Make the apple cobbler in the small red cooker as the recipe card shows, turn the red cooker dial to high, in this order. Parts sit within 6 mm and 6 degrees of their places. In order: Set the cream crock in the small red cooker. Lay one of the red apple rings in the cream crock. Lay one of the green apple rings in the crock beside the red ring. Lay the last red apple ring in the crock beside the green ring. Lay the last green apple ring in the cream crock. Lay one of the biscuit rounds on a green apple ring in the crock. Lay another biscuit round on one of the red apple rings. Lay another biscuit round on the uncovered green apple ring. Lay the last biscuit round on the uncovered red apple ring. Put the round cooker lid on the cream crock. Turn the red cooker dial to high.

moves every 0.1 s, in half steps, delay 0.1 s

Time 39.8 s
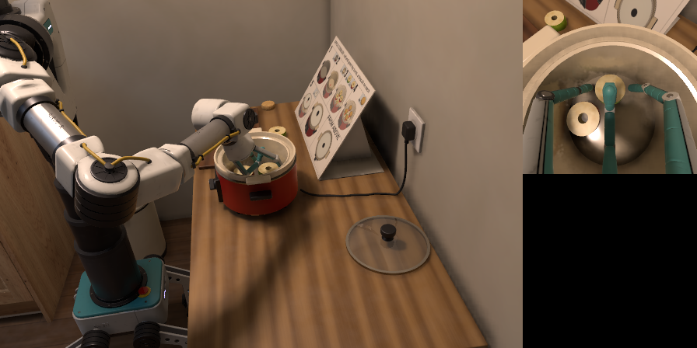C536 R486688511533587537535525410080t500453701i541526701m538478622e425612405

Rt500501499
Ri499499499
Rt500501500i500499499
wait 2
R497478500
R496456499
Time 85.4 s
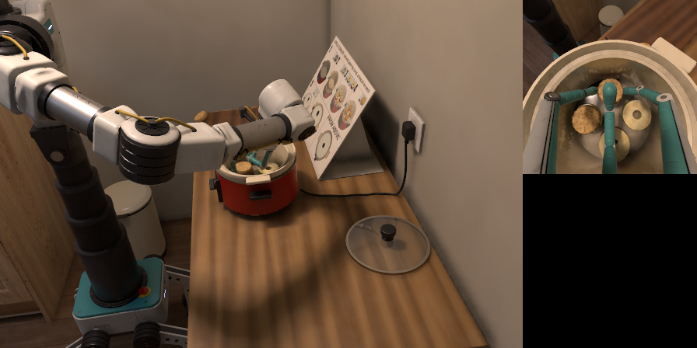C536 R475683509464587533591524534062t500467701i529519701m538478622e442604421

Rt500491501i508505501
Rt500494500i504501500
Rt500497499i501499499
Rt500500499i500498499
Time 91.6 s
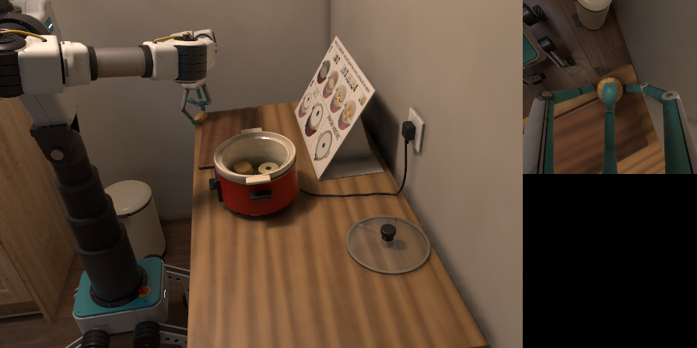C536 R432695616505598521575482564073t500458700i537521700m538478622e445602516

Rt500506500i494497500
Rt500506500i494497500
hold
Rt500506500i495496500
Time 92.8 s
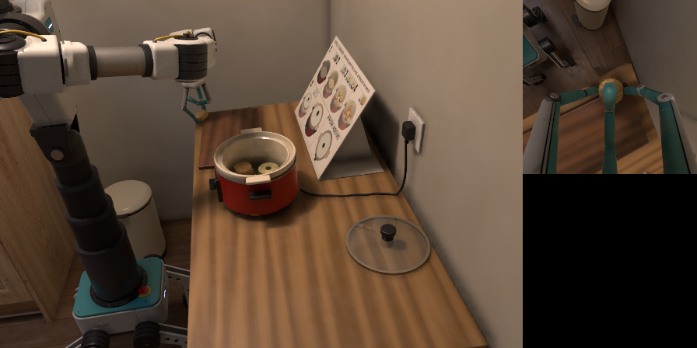C536 R433692615506598521577482561062t500468701i530520701m538478622e446601515

R513410462506540503500
R518406452507544504500
R522412442507546504500
R526418435508546503500
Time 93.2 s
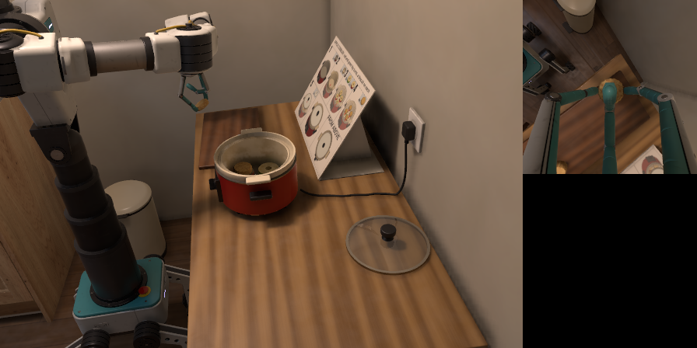C536 R435678610509597523589482543062t500468701i530520701m538478622e451593508

R529426430510548504500
R529432424510548504500
R532440418508546506500
R535444416508546506500
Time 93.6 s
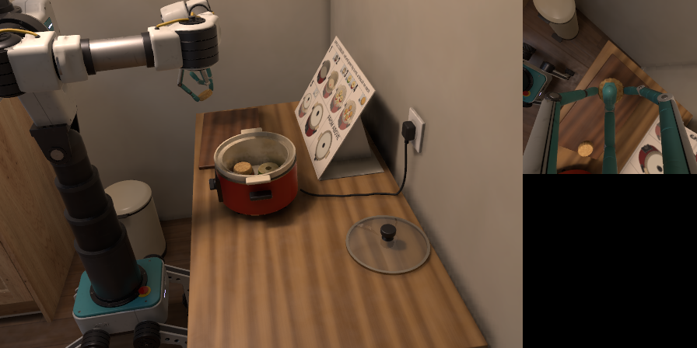C536 R441665598513596525597482515062t500468701i530520701m538478622e456586495

R537450411510546507500
R537454409511546506500
R538460404511546506500
R541464402511546506500
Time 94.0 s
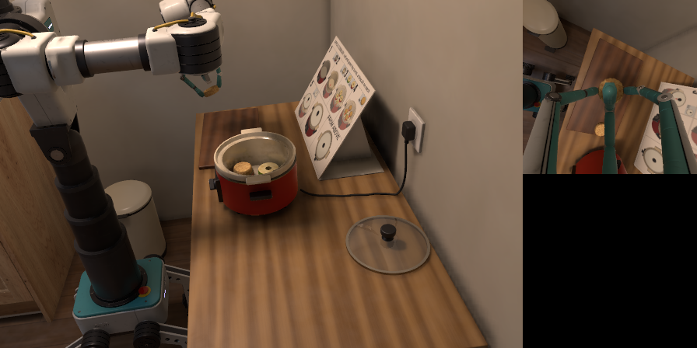C536 R448656583517595527598486487062t500468701i530520701m538478622e459581478

R543468397513546507500
R544472396513544507500
R544474393513544507500
R544478393513544507500
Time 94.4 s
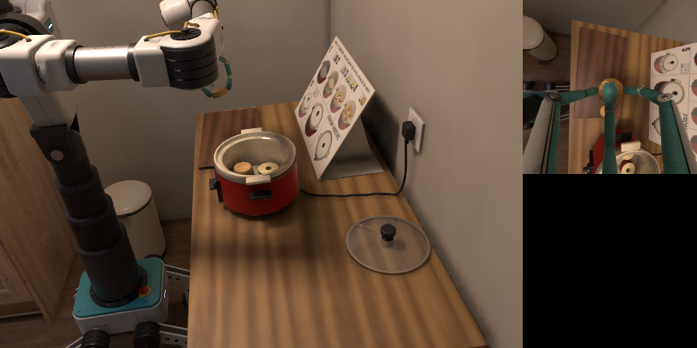C536 R455651568521593529593491463062t500468701i530520701m538478622e458580457

R545482392513544507500
R547484390514544509500
R547488390514544509500
R547492390514544509500
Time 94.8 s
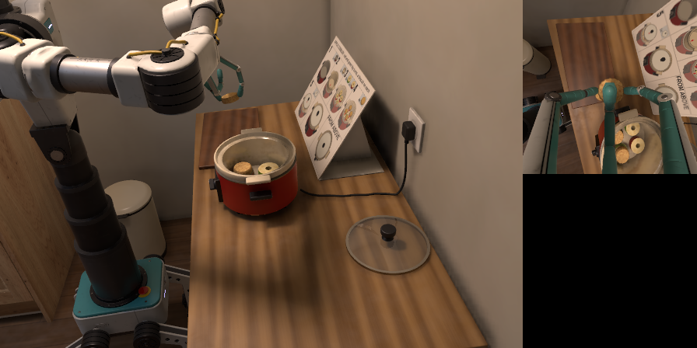C536 R463648549524592531580499440062t500468701i530520701m538478622e453581436

R547498390515544507500
R547504390517544509500
R548516392517544509500
R550530396517544509500e422518406
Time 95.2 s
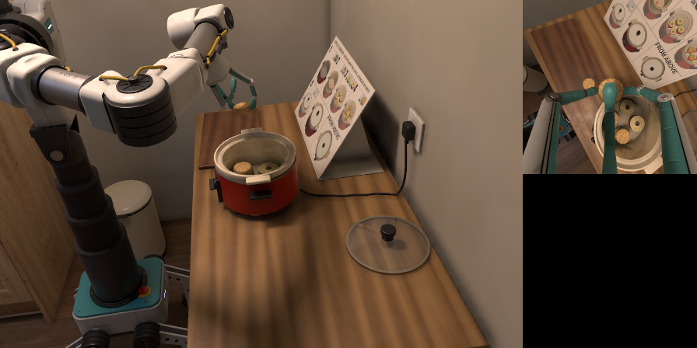C536 R473647528528590533559511420061t500468701i530520701m538478622e442584416

R547562410515538507500e430526425
R541588430514532506500e443532444
R529612461508520503500
R520622486
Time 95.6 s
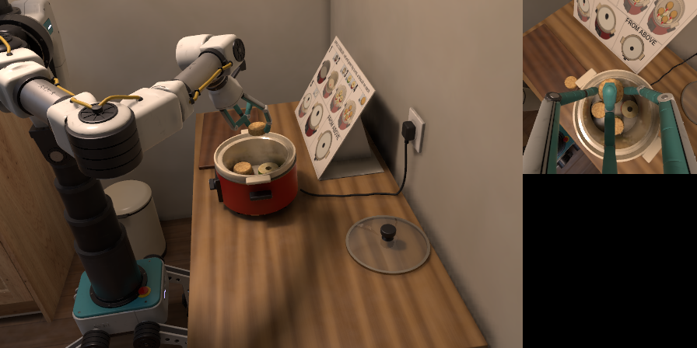C536 R482656512532588535538522410061t500468701i530520701m538478622e431588403

R511616506
R507600510
R503574509
R500550506
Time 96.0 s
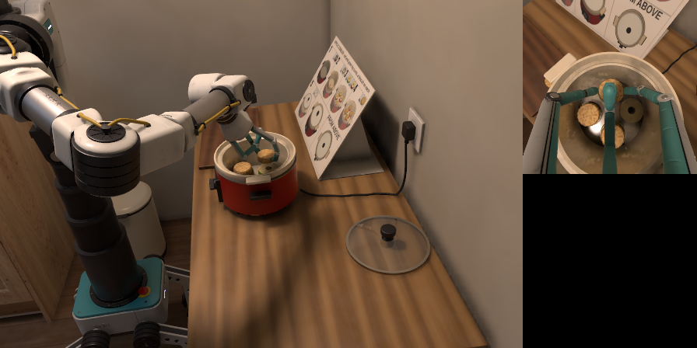C536 R486676510532588535534524409061t500468701i530520701m538478622e430596404

R499528504
hold
hold
hold
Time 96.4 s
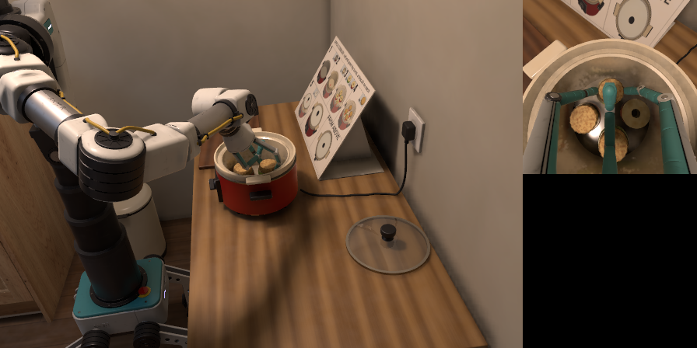C536 R486683511533588535534524409061t500468701i530520701m538478622e431599405

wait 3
R497496503
hold
hold
R498496507
R501496510
hold
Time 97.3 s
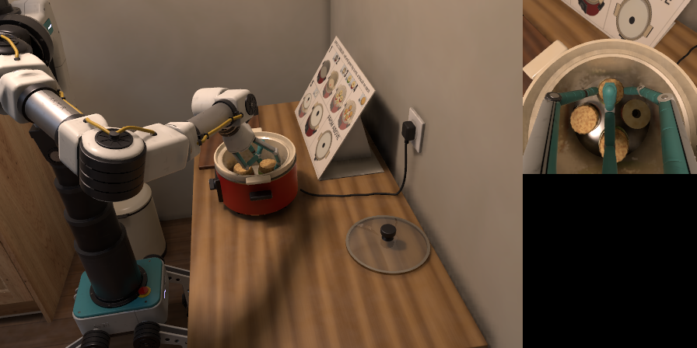C536 R486683511533588535534523409061t500468701i530520701m538478622e431599405

R500498506
hold
hold
Rt500492500i507504500
hold
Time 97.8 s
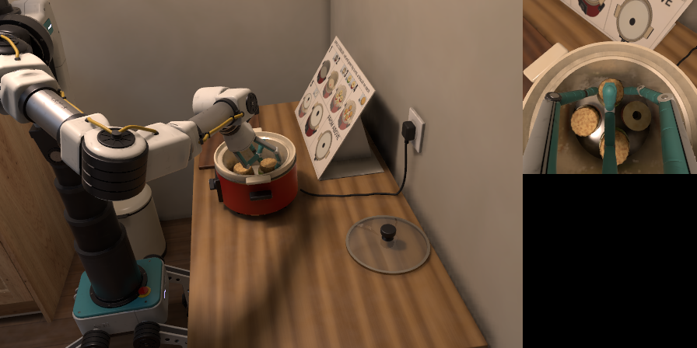C536 R486683512533588535534523409062t500468701i530520701m538478622e431600406

Rt500491501i507505500
Rt500494500i502501500
Rt500496499i500498499
Rt500499498
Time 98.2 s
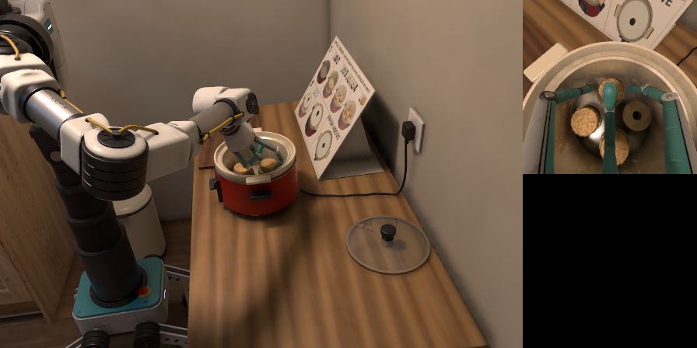C536 R486683512533588535534523409075t500457701i537524701m538478622e431600406

Rt500501499
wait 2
R494480500
R493460498
R490432496
R487412493
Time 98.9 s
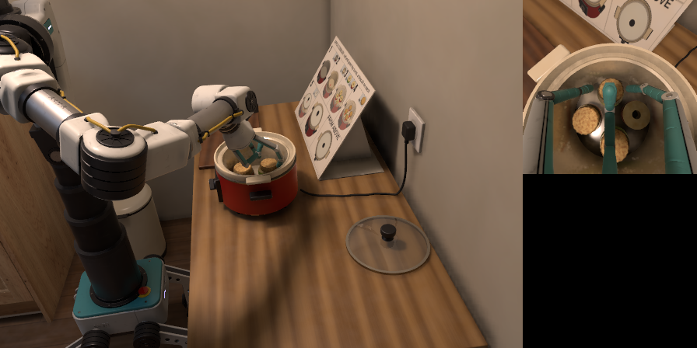C536 R486680512533588535534524409073t500457700i536522700m538478622e431599405

R479394498501504501500e490454481
R469388511500506503500e502450493
R451398539499514504500
R437420567497520503500
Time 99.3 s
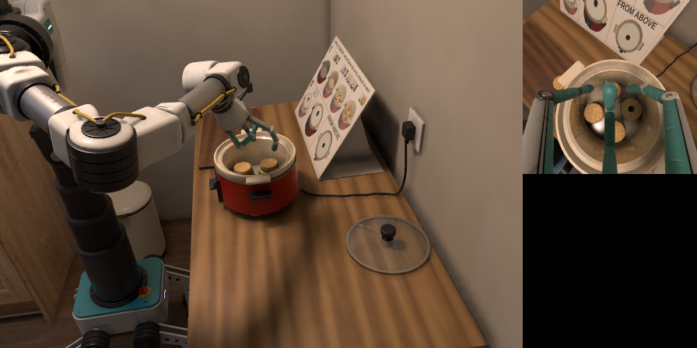C536 R483664511533588535533524409073t500457700i536522700m538478622e430592403

R425446589497526503500
R421468602497528503500
R421488608497530503500
R422504609499532501500
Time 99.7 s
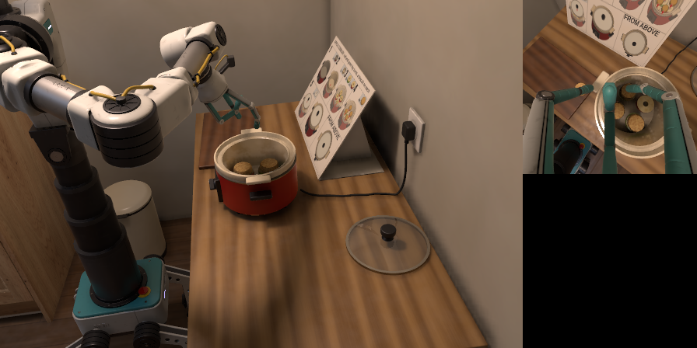C536 R472654523536589529520524405073t500457700i536522700m538478622e440588414

R424526605499536501500
R428548598497538500500
R439574581499540499500e539554643
R452594563500540497500e519564623
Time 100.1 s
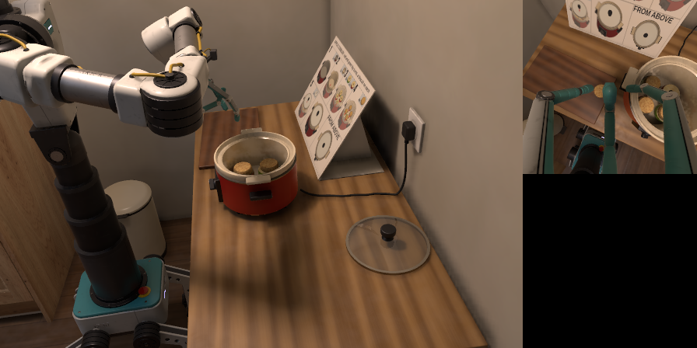C536 R459657540540589521500523403073t500457700i536522700m538478622e453592440

R468602542500536497500
R480600525500530497500
R489586511500524497500
R493568504501516499500
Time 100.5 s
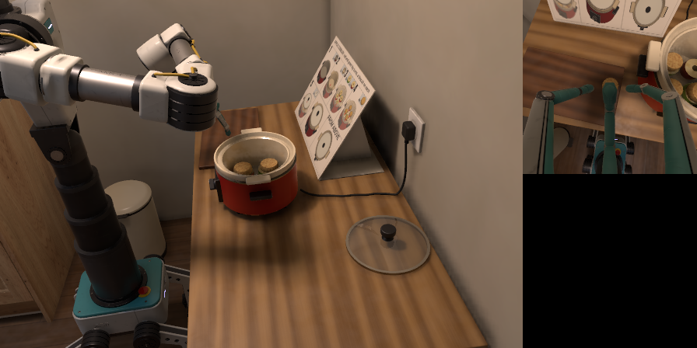C536 R453674549544589511479522405073t500457700i536522700m538478622e456603459

R496540501501510499500
hold
hold
hold
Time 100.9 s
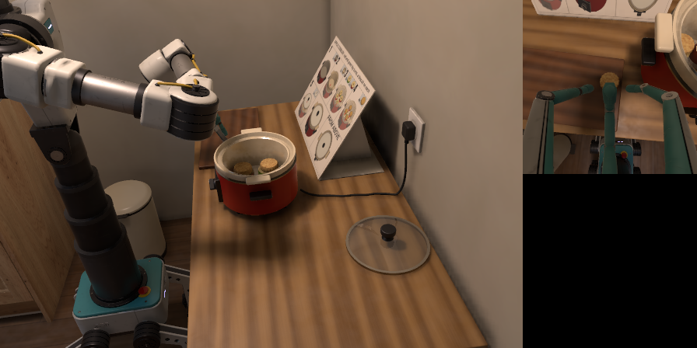C536 R453683549545589508472523407073t500457700i536522700m538478622e454609461

R508514503
R515530504
R525544506
R525550506
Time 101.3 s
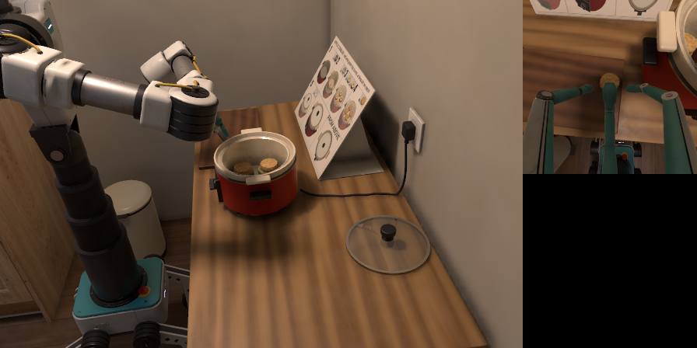C536 R454685549546589508472523407073t500457700i536522700m538478622e454610461

R523546506
R518538505
R514528506
R511522503
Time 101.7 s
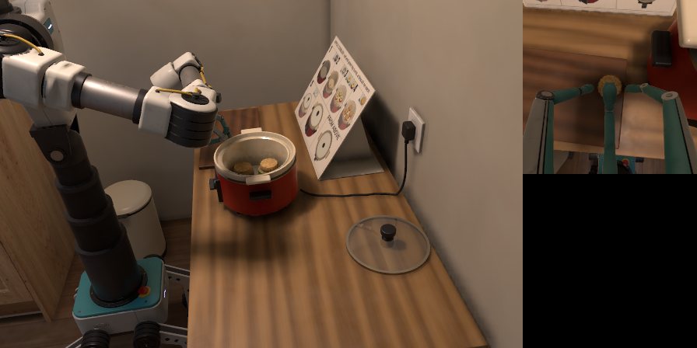C536 R458692550545589508472523407073t500457700i536522700m538478622e453613461

hold
hold
R499500501
hold
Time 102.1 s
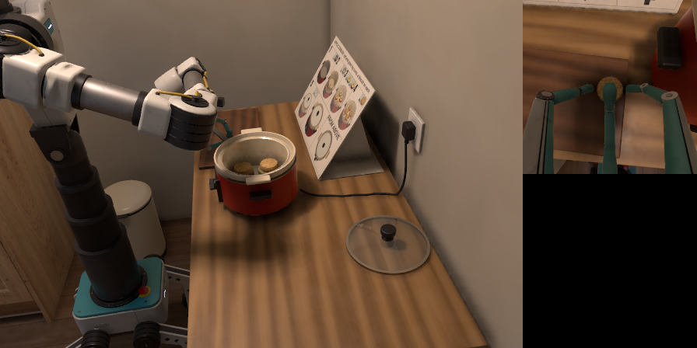C536 R460696550546589508472523407073t500457700i536522700m538478622e452614461

hold
Rt500507500i494496500
hold
Rt500507500i494496500
Rt500506500i494496500
Rt500506500i494496500
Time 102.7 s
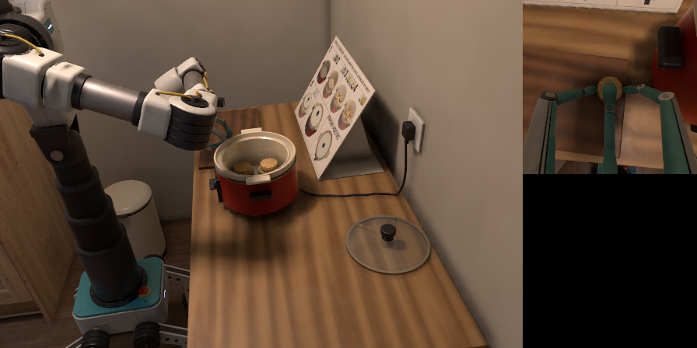C536 R460696550546589508472523407065t500464700i531518700m538478622e452614460

Rt500507500
hold
Ri495495500
Ri495494499
Rt500504499
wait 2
R490482501
R480464500
R470436498
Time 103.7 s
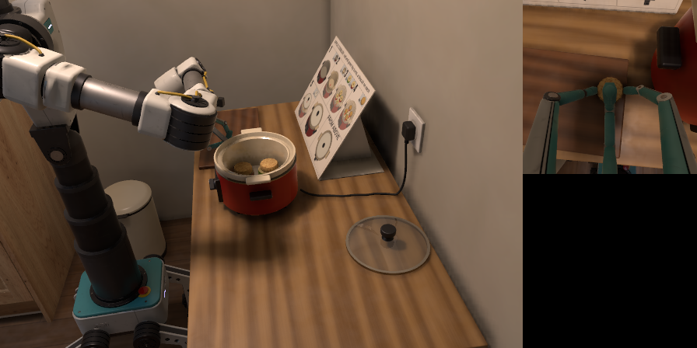C536 R460696550546589508472523407062t500467701i529519701m538478622e452614460

R465418495
R469396497
R476382495
R489372494500504500500
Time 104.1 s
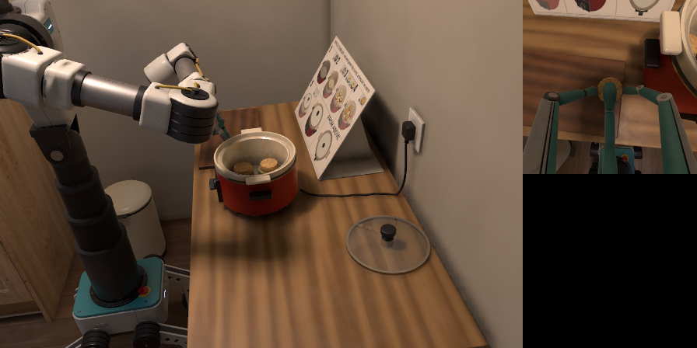C536 R455683549546589508472523407062t500467701i529519701m538478622e454609461

R502372487499510501500
R520382469499520504500e514416483
R535396452500528506500e510402465
R546422438500538506500e506398449
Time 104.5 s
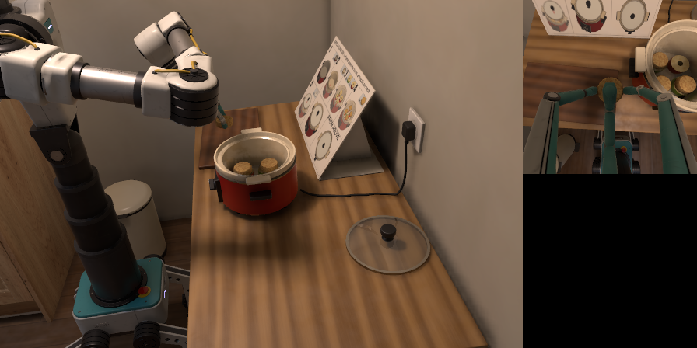C536 R455662547545589506467523408062t500467701i529519701m538478622e457598460

R548446431500542506500e498422446
R551468429499544504500e492456449
R552482430499544504500e489464452
R553494429499546501500e489464452
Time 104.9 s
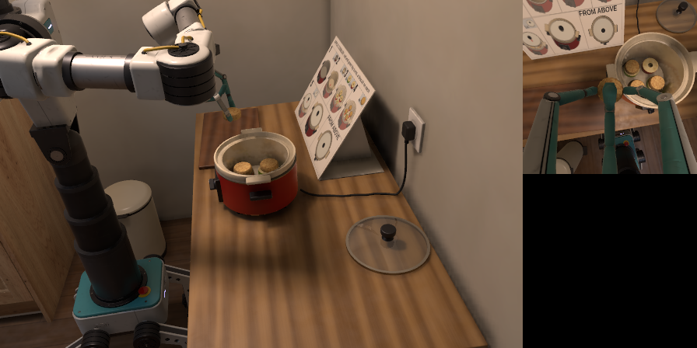C536 R462652536543590498449522417062t500467701i529519701m538478622e457584452

R552500427497546500500e489470452
R552504427497546500500
R552506427497544497500
R555514427496544496500
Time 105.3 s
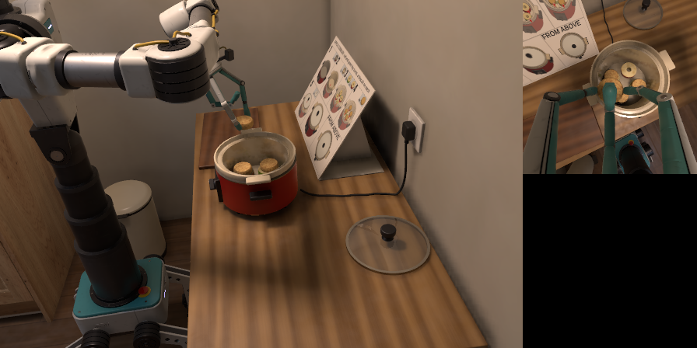C536 R472651521539591485427521435062t500467701i529519701m538478622e456579445

R553526429497544494500
R551550431497540494500
R546572436497536494500
R535596452496524496500
